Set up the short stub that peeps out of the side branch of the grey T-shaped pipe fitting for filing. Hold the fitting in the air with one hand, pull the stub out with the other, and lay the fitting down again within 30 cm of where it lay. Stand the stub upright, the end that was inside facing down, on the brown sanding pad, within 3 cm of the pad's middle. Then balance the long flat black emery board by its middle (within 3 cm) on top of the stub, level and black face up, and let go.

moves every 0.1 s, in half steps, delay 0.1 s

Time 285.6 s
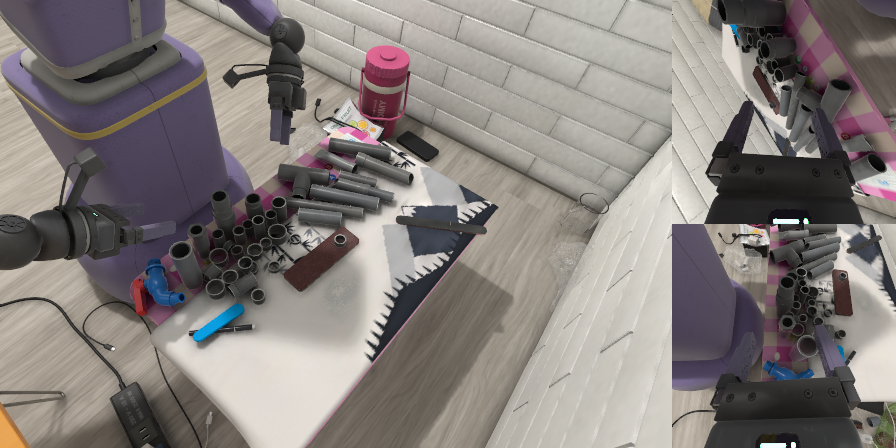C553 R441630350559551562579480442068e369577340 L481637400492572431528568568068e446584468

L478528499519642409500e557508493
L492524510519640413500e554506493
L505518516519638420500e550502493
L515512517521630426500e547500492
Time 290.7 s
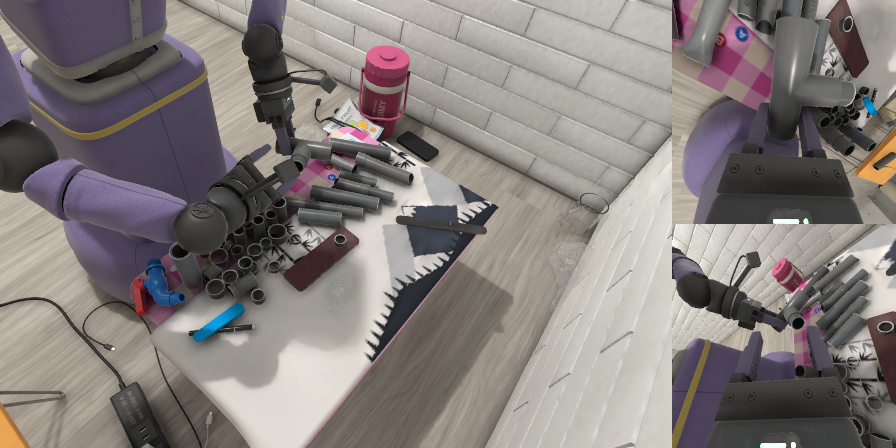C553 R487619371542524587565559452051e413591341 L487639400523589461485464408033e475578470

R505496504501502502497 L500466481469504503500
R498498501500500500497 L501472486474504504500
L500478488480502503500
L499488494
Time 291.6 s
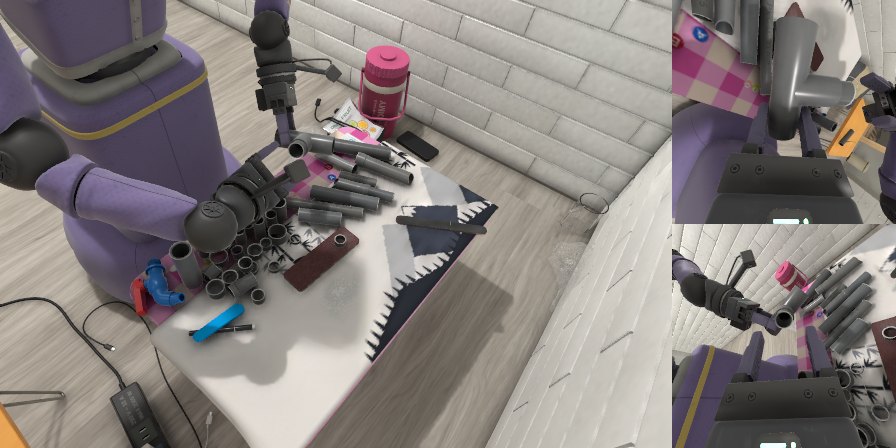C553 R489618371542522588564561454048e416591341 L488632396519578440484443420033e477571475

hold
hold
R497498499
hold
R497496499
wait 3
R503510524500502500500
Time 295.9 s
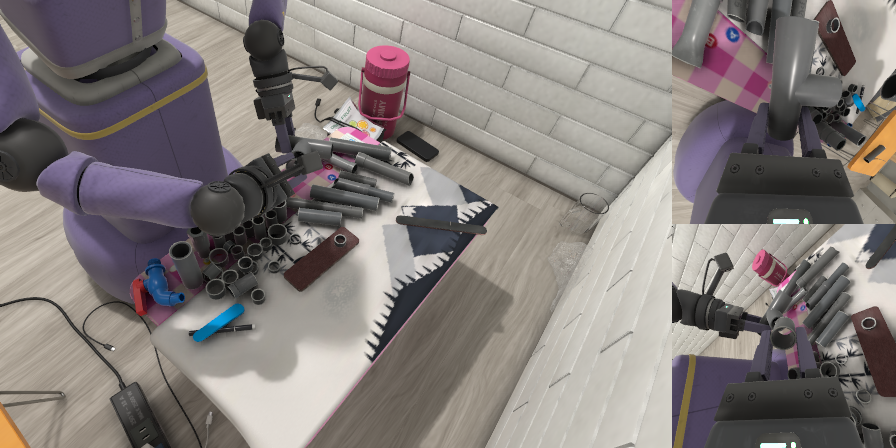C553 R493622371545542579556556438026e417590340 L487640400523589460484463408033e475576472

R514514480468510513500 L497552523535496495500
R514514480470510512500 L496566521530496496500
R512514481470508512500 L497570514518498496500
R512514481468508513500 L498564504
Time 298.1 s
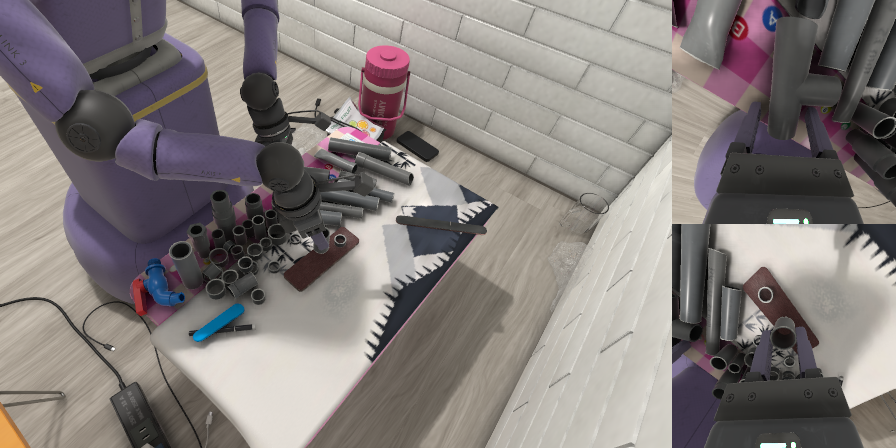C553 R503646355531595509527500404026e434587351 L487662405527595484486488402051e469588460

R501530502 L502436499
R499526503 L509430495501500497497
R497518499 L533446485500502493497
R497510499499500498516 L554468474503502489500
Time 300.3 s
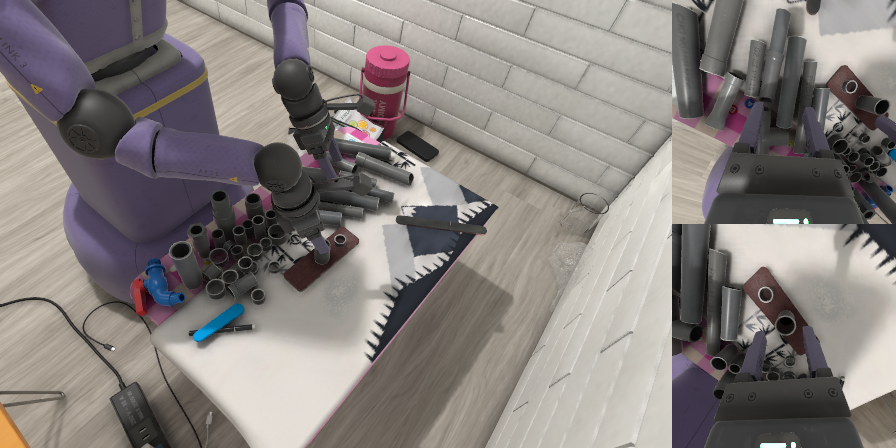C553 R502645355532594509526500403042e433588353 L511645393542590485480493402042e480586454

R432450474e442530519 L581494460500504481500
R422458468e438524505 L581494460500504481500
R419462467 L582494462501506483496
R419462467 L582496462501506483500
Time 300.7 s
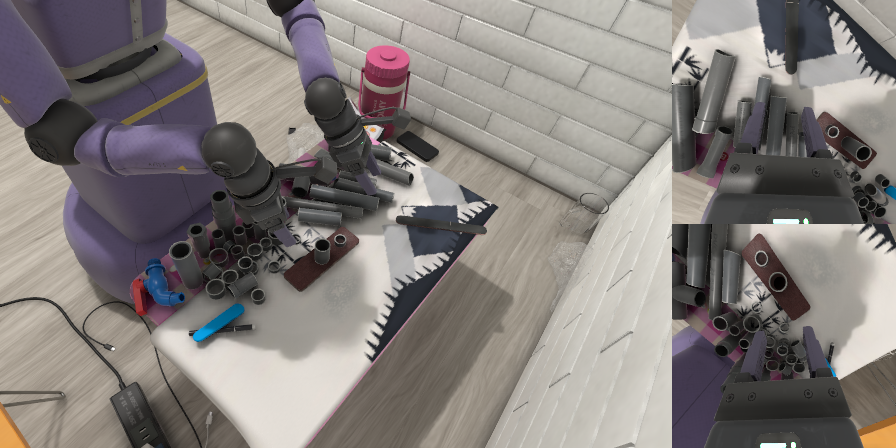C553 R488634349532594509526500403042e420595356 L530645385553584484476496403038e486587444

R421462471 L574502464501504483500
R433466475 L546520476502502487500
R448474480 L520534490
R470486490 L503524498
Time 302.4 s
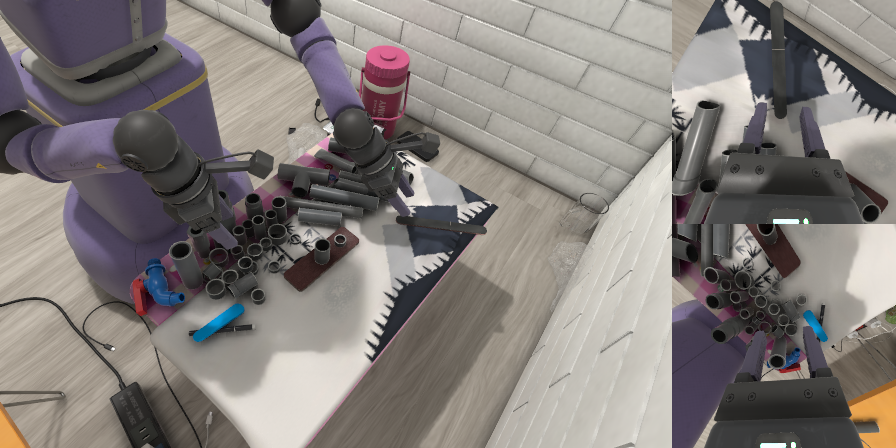C553 R470625341531595509526500403042e403596353 L544651378560578484474500403038e489587428

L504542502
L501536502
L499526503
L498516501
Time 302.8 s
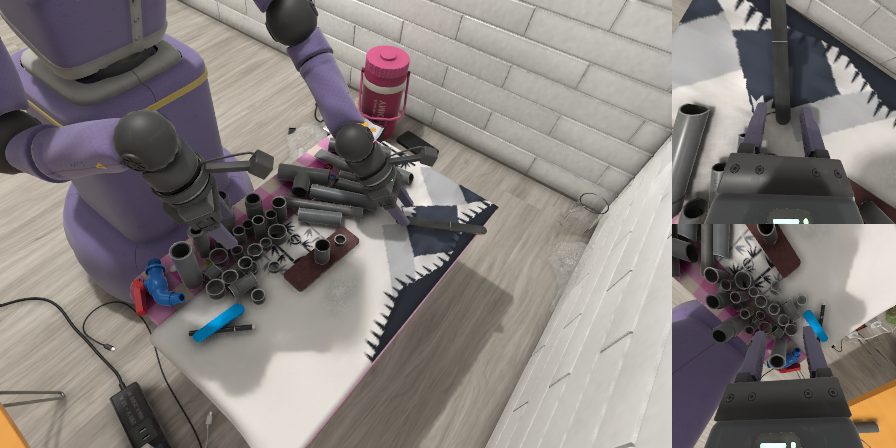C553 R470625341531595509526500403042e403596353 L545659378561578483473500404038e488587420

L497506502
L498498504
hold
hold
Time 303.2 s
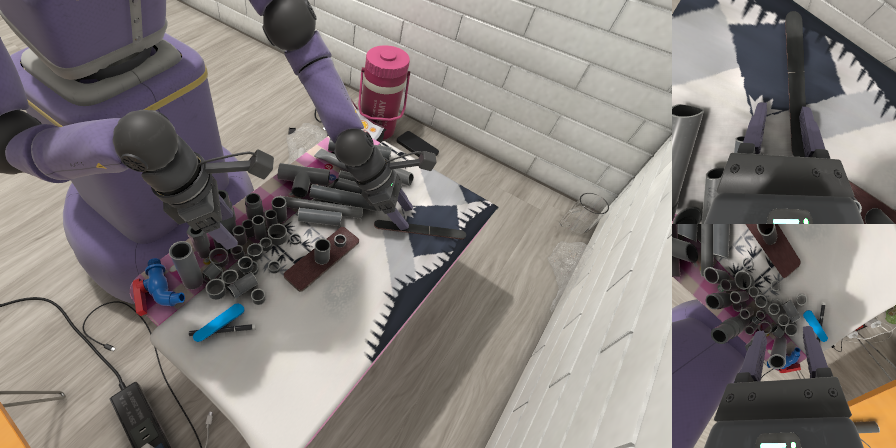C553 R470625341531595509526500403042e403596353 L545661378561578483473500404038e487586417

hold
hold
L497482502
L493470500501498502500
L478476488502490511500
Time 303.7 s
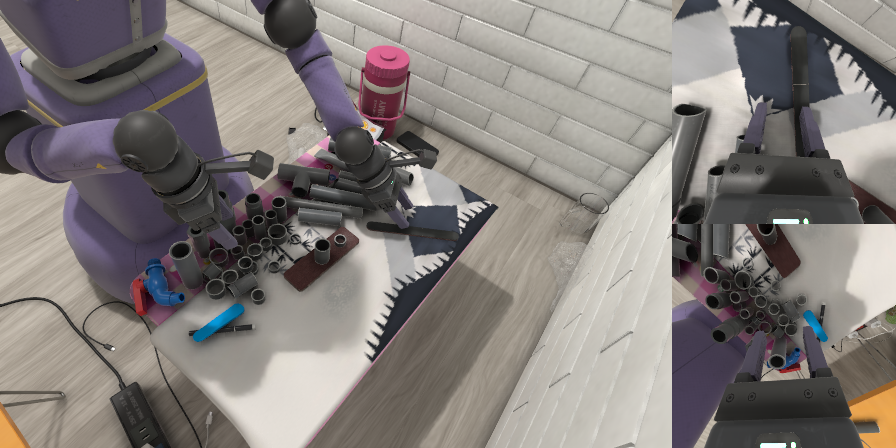C553 R470625341531595509526500403042e403596353 L545659378561578483473500404038e487587419

L465492477504484518500
L470506481503488517500
L481516493504494510500
L492518498
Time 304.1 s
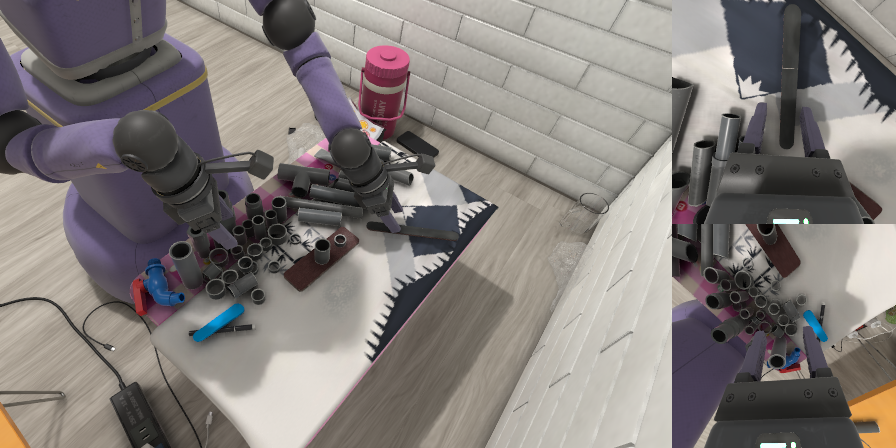C553 R470625341531595509526500403042e403596353 L539659375553584490482500402038e487587418

L496512500
L496504500
L497498502
hold
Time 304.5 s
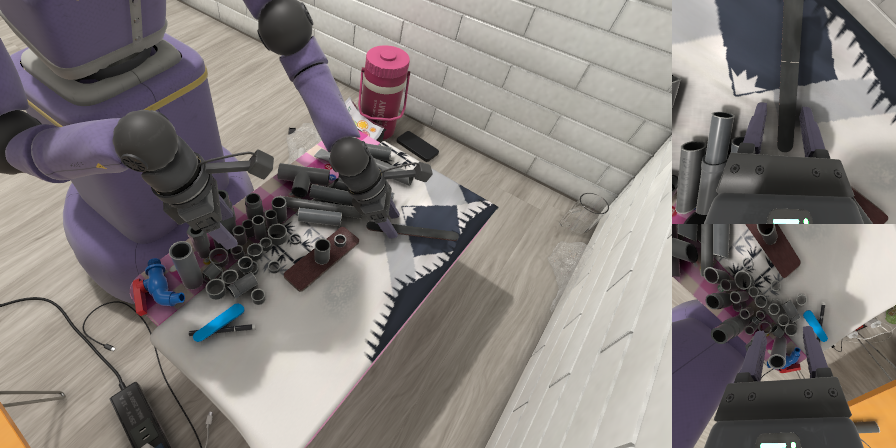C553 R470625341531595509526500403042e403596353 L539662374552585491482500402038e486585411

hold
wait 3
L496492505
hold
hold
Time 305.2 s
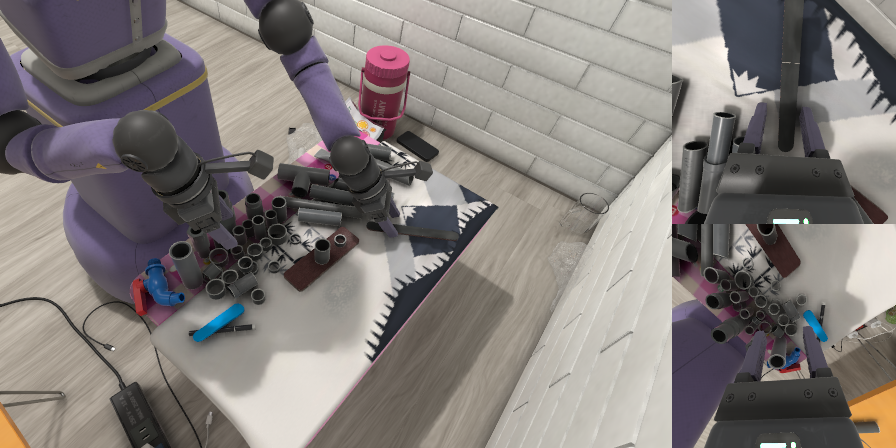C553 R470625341531595509526500403042e403596353 L539662374552585491482501402038e486585412

hold
L493498497498498501496
L491498494498498501478
L493498497500500500500
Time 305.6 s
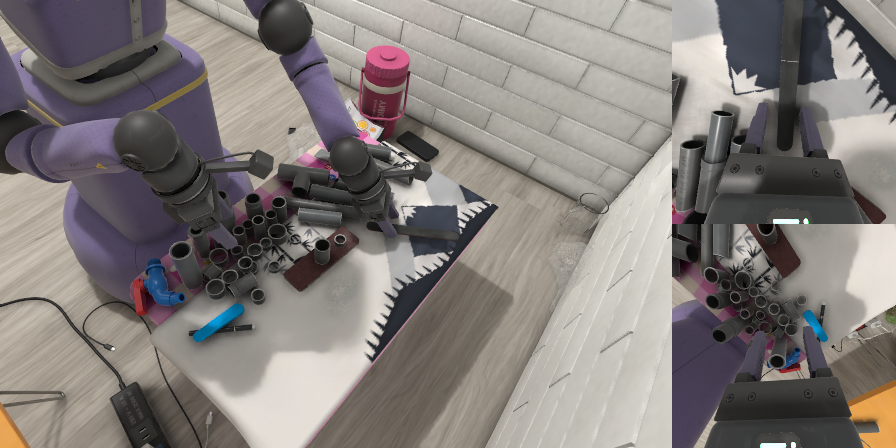C553 R470625341531595509526500403042e403596353 L538662374552585491483500401029e486585412

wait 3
L497496502500500500496
hold
hold
L497476502
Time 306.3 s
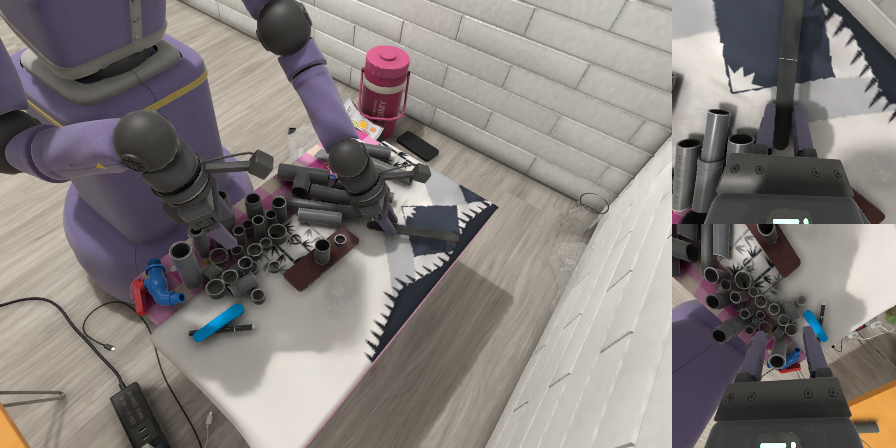C553 R470625341531595509526500403042e403596353 L538662373552585491483500401019e486585410

L497454502
L495436503
L491426501499504498500
L471430494500512500500
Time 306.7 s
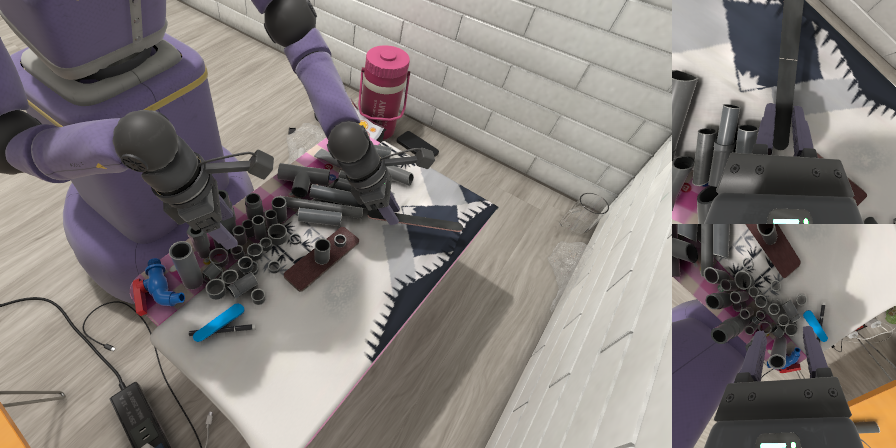C553 R470625341531595509526500403042e403596353 L537652373552585491483500402019e487587421

L447446486500520500500
L429470480500526500500
L418490477500530500500
L414498475500532500500
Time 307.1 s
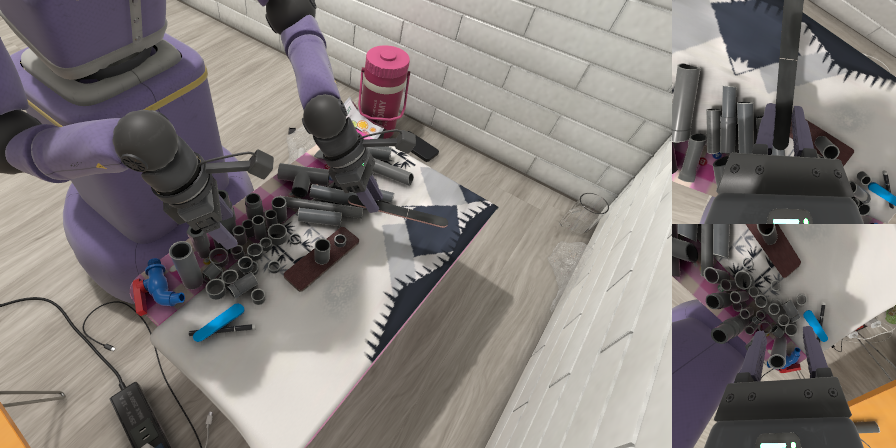C553 R470625341531595509526500403042e403596353 L525642370550585482467500406019e487588430

L414500475500532500500
L413502476501532502500
L415502477501532502500
L426502479498528501500
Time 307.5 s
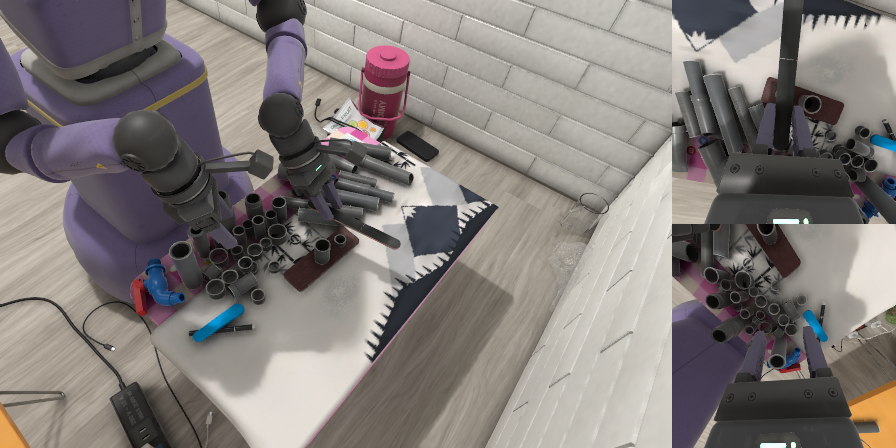C553 R470625341531595509526500403042e403596353 L506643364544585471445501416019e483591433

L444500485498522501500
L469498491500512500500
hold
hold
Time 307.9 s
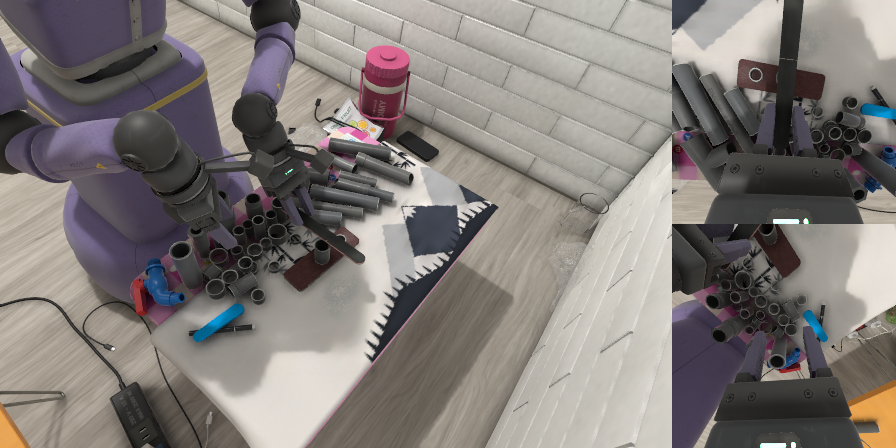C553 R470625341532595509526500403042e403596353 L496643361540585465434500425019e480592433

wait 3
L502502499
hold
L500500500
hold
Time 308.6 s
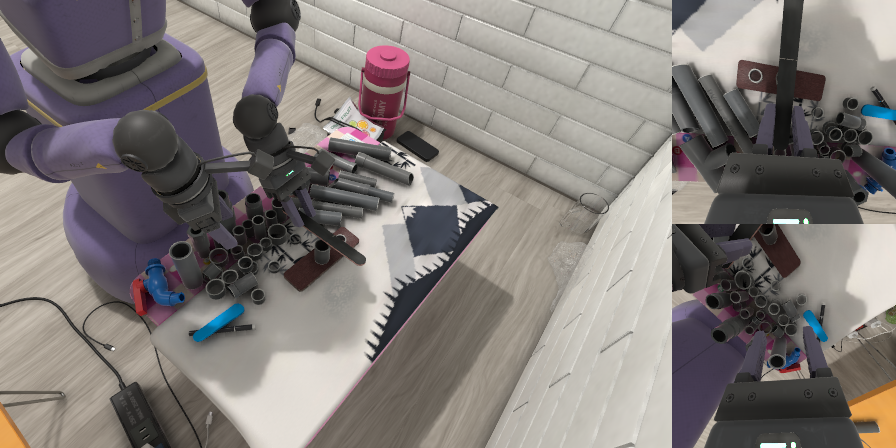C553 R470625341532595509526500403042e403596353 L496643361540585465434500424019e480592433

hold
L500510500
L500522500
L498524501
L498522501
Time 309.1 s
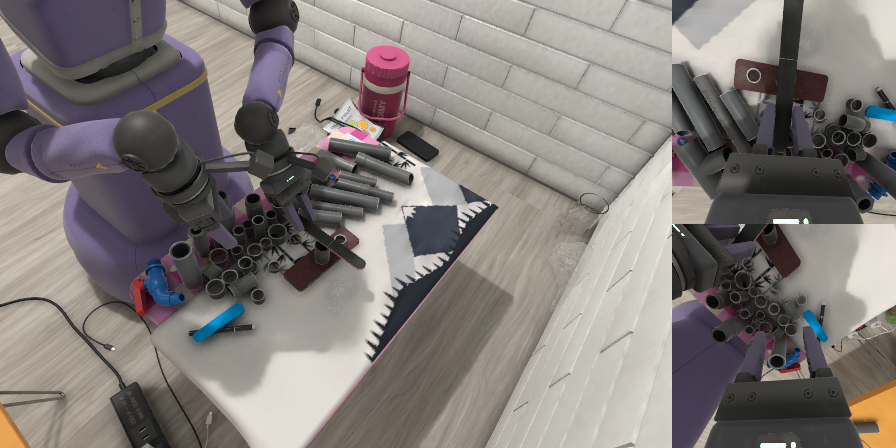C553 R470625341531595509526500403042e403596353 L497647361540585465434500424019e479592432

L500518500
L500510500500500500523
L498502501
hold
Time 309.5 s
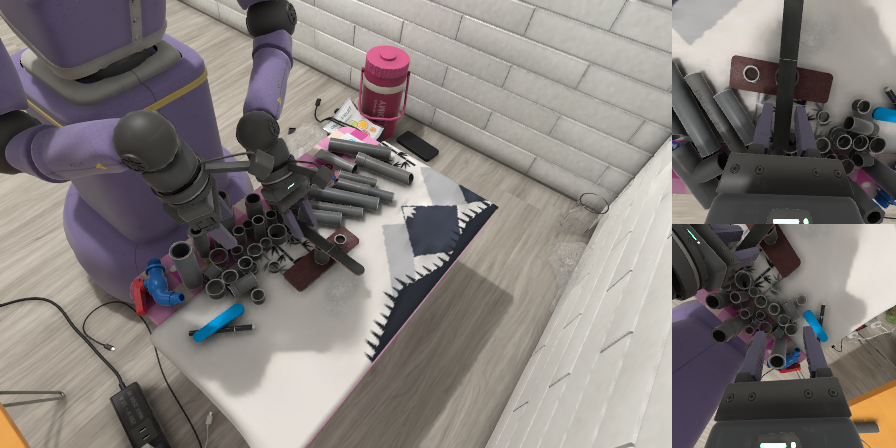C553 R470625341532595509526500403042e403596353 L497650361540585466435500424032e478593431

hold
hold
hold
L489478509
L479454520
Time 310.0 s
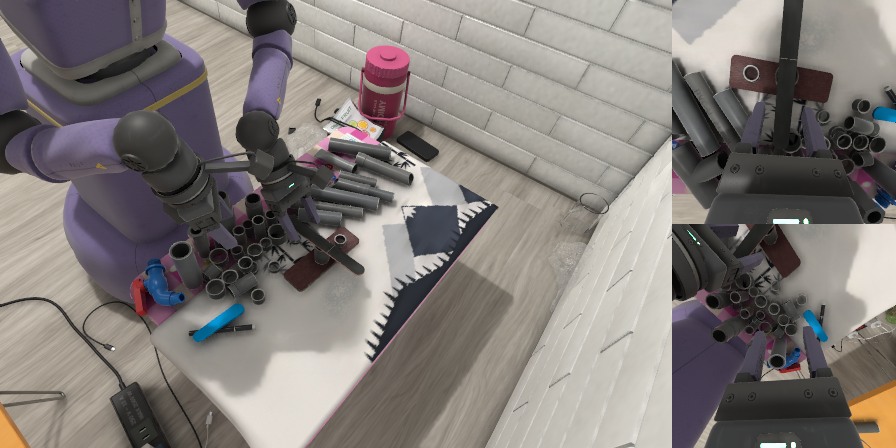C553 R470625341531595509526500403042e403596353 L496650361540585466435500424042e478593431

L478434530
L484420535
L495414541
L504416545e519484538
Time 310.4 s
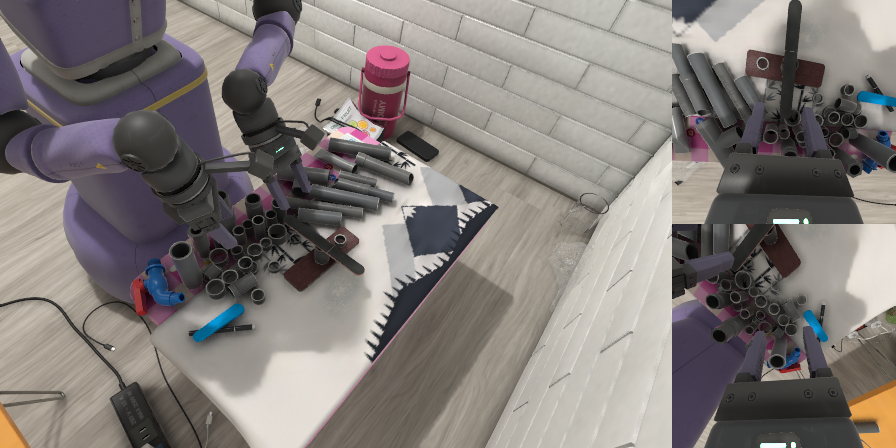C553 R470625341532594509526500403042e403596353 L492634368540585465434500424042e480591439

L507428538
L505444527
L503468517
hold
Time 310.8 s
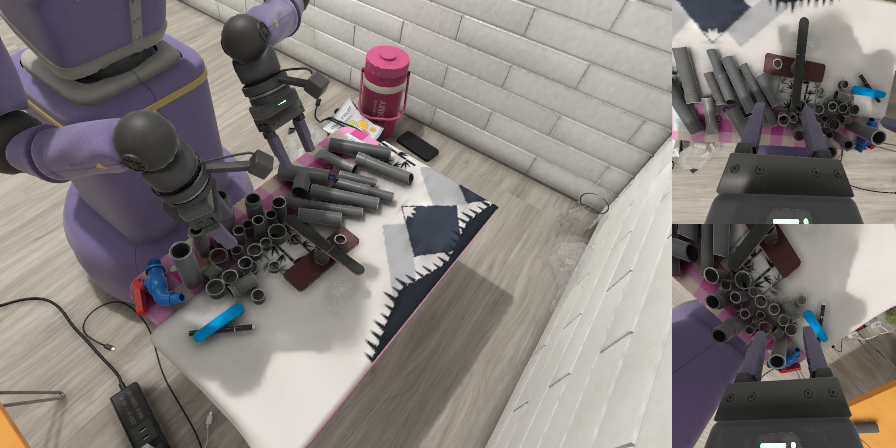C553 R470625341532595509526500403042e403596353 L493620375540585465434500424042e484588446

hold
hold
hold
hold
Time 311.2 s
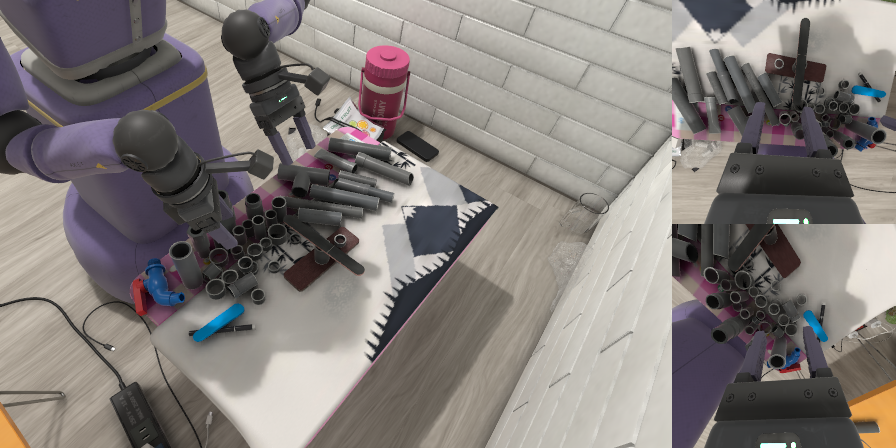C553 R470625341531595509526500403042e403596353 L494620375540585465435500424042e485587446

hold
hold
hold
hold
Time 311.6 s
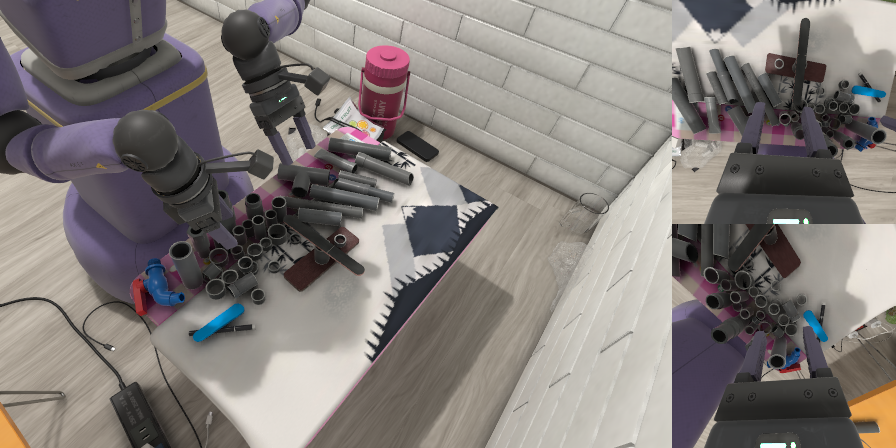C553 R470625341531595509526500403042e403596353 L494620375540585465435500424042e485587446

done
